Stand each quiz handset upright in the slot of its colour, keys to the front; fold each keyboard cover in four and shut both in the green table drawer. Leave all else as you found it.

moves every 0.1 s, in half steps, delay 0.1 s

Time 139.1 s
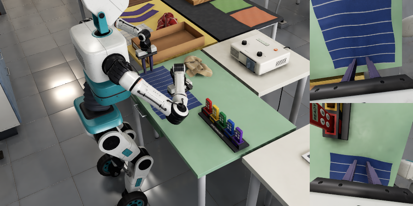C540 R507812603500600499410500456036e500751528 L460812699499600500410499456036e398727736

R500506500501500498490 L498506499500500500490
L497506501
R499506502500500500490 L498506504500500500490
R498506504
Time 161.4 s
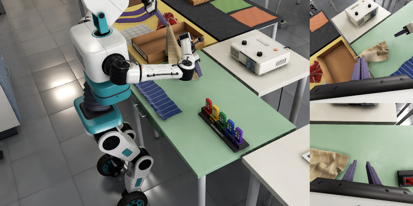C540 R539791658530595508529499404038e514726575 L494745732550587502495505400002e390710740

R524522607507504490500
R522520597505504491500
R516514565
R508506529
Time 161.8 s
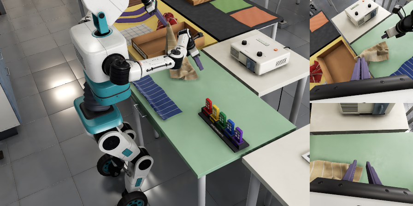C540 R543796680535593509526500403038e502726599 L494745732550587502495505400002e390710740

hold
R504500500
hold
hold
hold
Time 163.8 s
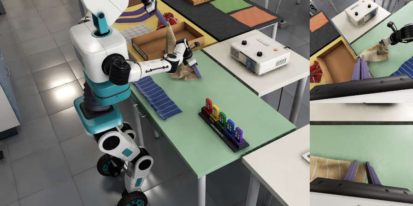C540 R540812681536593511528501404028e496733603 L494745732550587502495505400002e390710740

R495510513501500503490
R495510513501500503490
R496510512
R495510511500500500491
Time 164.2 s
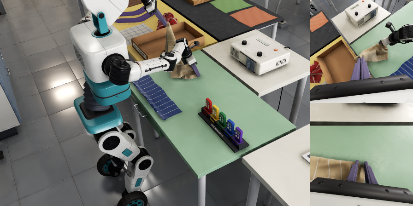C540 R539812683536593511528500404018e493733606 L494745732550587502495505400002e390710740

R495510511502500501491
R495510509501500503491
hold
hold
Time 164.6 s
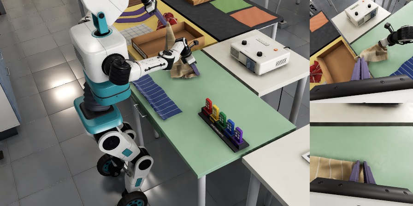C540 R539812685536593511528501404009e490732609 L494745732550587502495505400002e390710740

R498510499500500500495
hold
R498510499
hold
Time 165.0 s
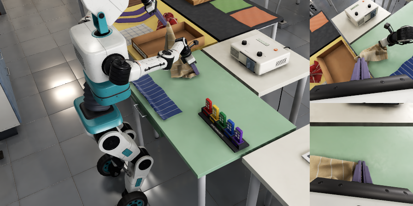C540 R539812686537592511529500404003e490732609 L494745732550587502495505400002e390710740

hold
R498510499501500503490
hold
hold
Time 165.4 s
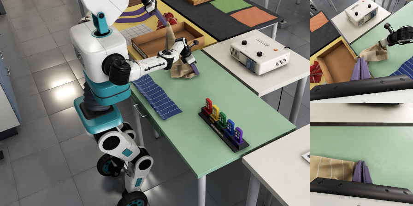C540 R539812686536592511529501404003e490732609 L494745732550587502495505400002e390710740

hold
R496480482498498504500 L497500496500496504500
R493448465497494505500 L491500491498492508500
R495422453497492505500e569478432 L489500486497490510500
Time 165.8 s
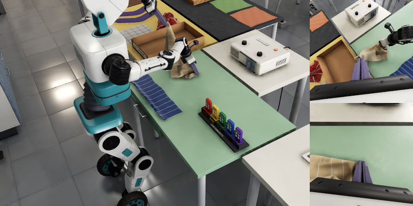C540 R538811685535593511529501404003e493732606 L494745732549587502496505400002e390710740

R491412448496492507500e558472435 L488500485497490510500
R491408446494492508500e548464441 L487500486496490512500
R492408444494492508500e541460447 L485500486496490512500
R491406446495490509500e535460448 L486500484496490512500
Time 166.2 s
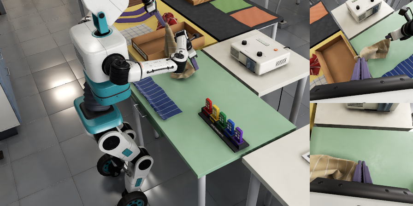C540 R537793674531594512535500406003e507726591 L491745728542591504504503400002e393709739

R491404446496490507500 L487502482497490510500
R491408444495492506500 L488502485497488510500
R490412441494492508500 L487500486496488512500
R490420436495490509500 L486500484496490512500
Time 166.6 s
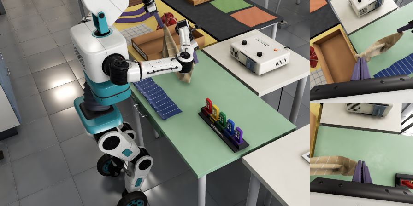C540 R535773662526596511541500409003e513718580 L488745725535594505512501401002e397708739

R489430429496490507500 L483500480499490511500
R486442421496492507500 L481500477499490511500
R485452416495492506500 L477500475497490510500
R485460411495492506500e510474422 L476500472495492509500
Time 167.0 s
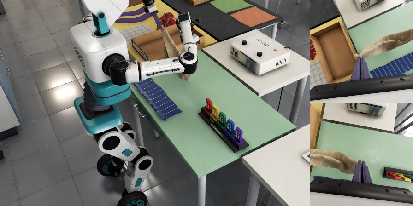C540 R532758647520597511547500412003e517711567 L485745721526596506519501402002e400707739

R485466407495492506500e503468414 L476500472495492509500
R482470403496492507500e498462407 L476500472498492508500
R482470403496492507500e492470410 L476500472498492508500e504490500
R482470403495492506500 L476500472497490510500
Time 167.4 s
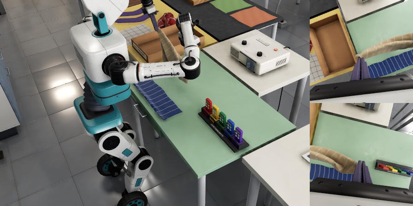C540 R529751628516598510552500415003e518705549 L479745715520598505526500403002e401706738

R482470403495492506500 L476500472497490510500
R487478424e483486433 L481500479498494508500
R493488461498498504500e489484465 L491500491
Re497496492
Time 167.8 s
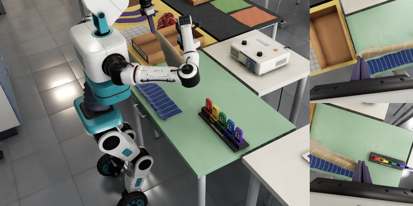C540 R525745609512599509556500417003e515702532 L474745709513599505532500405002e403705738

hold
hold
hold
hold
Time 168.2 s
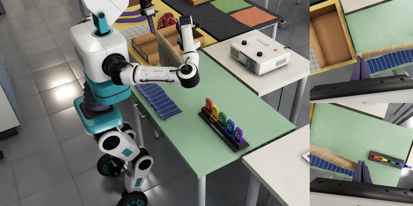C540 R525745608511599508557500418003e515702531 L474745709513599504532500405002e403705738

hold
hold
hold
hold
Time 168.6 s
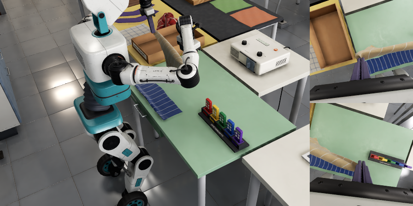C540 R525745608511599508557500418003e515702531 L474745709513599504532500405002e403705738

hold
hold
R500500500
hold
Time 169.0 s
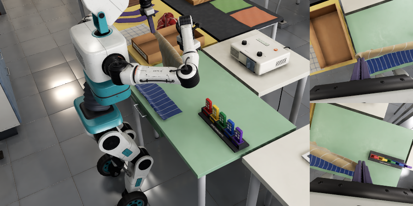C540 R525745608511599508557501418003e515702531 L474745709513599504532500405002e403705738

hold
hold
hold
hold
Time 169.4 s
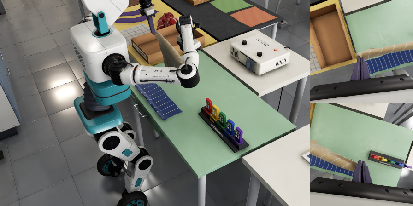C540 R525745608511599508557500418003e515702531 L474745709513599504532500405002e403705738

hold
hold
hold
hold
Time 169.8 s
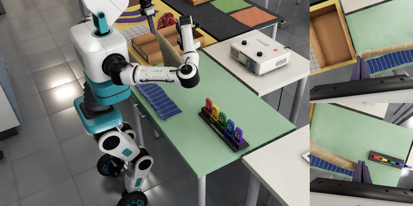C540 R525745608511599508557500418003e515702531 L474745709513599504532500405002e403705738

hold
hold
hold
hold
